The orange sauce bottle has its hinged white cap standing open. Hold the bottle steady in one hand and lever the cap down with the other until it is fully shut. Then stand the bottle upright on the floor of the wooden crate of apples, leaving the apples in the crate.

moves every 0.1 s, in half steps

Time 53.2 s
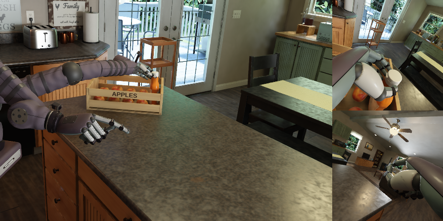C523 R464628474570571510571434476000t535588605i529618640m505532567r491530561l478531556e332562499 L490645715584550523525503403032t516483639i522436641m504437642r488442635l473441621e404615598

Lt501492499i499506498m500502499
Lt500501500i500499500m500499500r500499500l500499500
Lt500503500i501497500m500496500r500496500l500496500
Lt500505500i500495500m500494500r500495500l500494500
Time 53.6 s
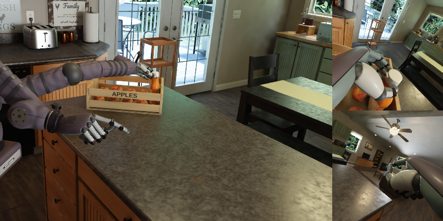C523 R464628474570571510571434476000t535588605i529618640m505532567r491530561l478531556e332562499 L490645715583550523525503403037t516486640i522433642m504435642r488440635l473439621e404616598

Lt499515499i500484499m500485499r500482501l500483501
Lt500512500m500485499l500478500
Lt500506500i500491499r500488500
Li499499500r500493500
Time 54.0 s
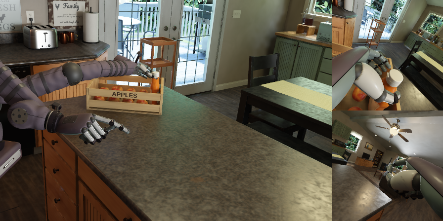C523 R464628474570571510571434476000t535588605i529618640m505532567r491530561l478531556e332563499 L490645715584550523525502403064t515498640i522418641m504419641r488422636l473416621e404616598

hold
L493494498m500501500
L481484494
L463470489
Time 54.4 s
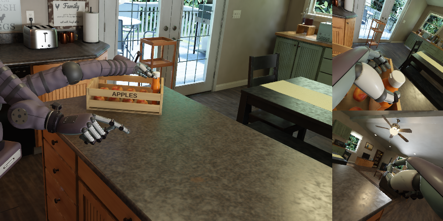C523 R464628474570571510571434476000t535588605i529618640m505532567r491530561l478531556e332563499 L489645716584550523525502403063t515497640i521419641m504419641r488419636l473416621e403615598

L446458482
L434448478
L427440476
L422434475
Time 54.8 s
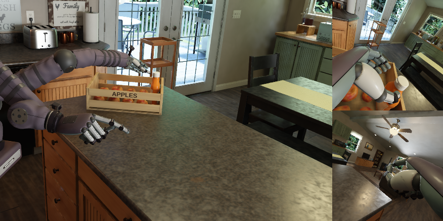C523 R464628474570571510571434476000t535588605i529618640m505532567r491530561l478531556e332562499 L480638713584550523525502403063t515497640i521419641m504419641r488419636l473416621e398601594

L418424475
L416420475
L425428478
L442442483
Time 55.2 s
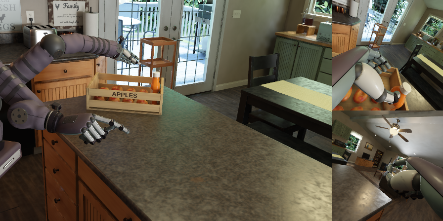C523 R464628474570571510571434476000t535588605i529618640m505532567r491530561l478531556e332563499 L466624709584550523525503403063t515497640i521419641m504419641r488419636l473416621e388586590

L463464489
hold
hold
hold
hold
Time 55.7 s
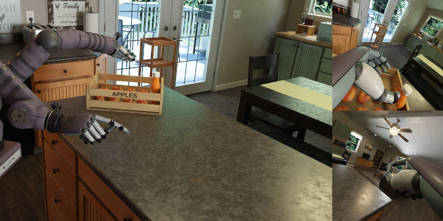C523 R464628474570571510571434476000t535588605i529618640m505532567r491530561l478531556e332563499 L463621708583550523525502403063t515497640i521419641m504419641r488419636l473416621e384581588

hold
hold
L499496498
hold
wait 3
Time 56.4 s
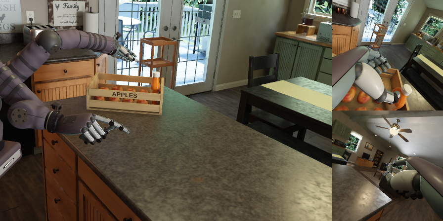C523 R464628474570571510571434476000t535588605i529618640m505532567r491530561l478531556e332563499 L463621708583550523525502403063t515497640i521419641m504419641r488419636l473416621e385582588

hold
hold
hold
hold
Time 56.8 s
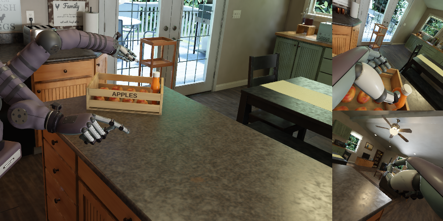C523 R464628474570571510571434476000t535588605i529618640m505532567r491530561l478531556e332563499 L463621708583550523525502403063t515497640i521419641m504419641r488419636l473416621e385582588

hold
hold
hold
hold
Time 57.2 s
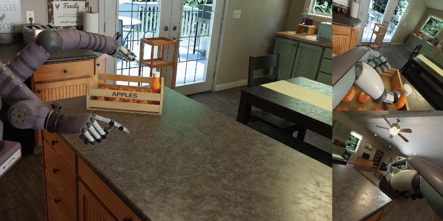C523 R464628474570571510571434476000t535588605i529618640m505532567r491530561l478531556e332563499 L463621708584550523525502403063t515497640i521419641m504419641r488419636l473416621e385582588

done
